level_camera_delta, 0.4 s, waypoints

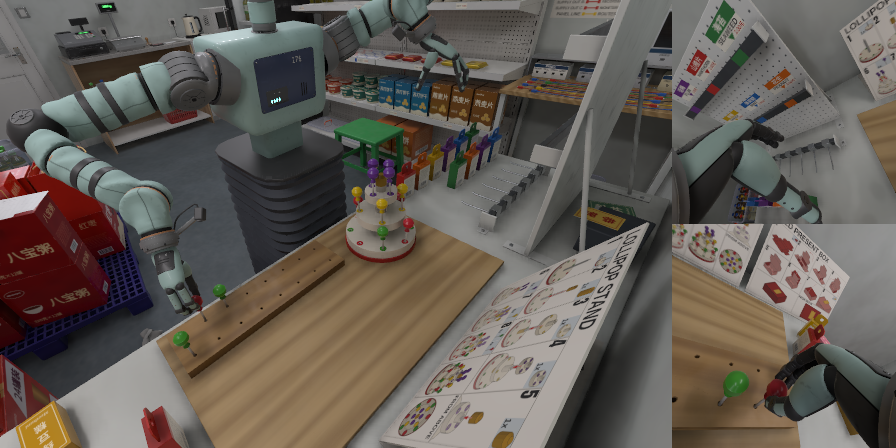R -312 477 407, 15 99 3, 23 0 -97, 19, tips 13 24 104, 17 56 105, 3 55 105. L 233 220 804, 0 100 0, -96 0 28, 81, tips 13 10 103, 18 -89 104, 3 -90 105. Base. Camera 577, -4 61 79, 100 7 0

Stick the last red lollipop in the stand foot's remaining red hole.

R522457497501497499485t500507499i500495499m500496499 L500500500500500500500 B500500500
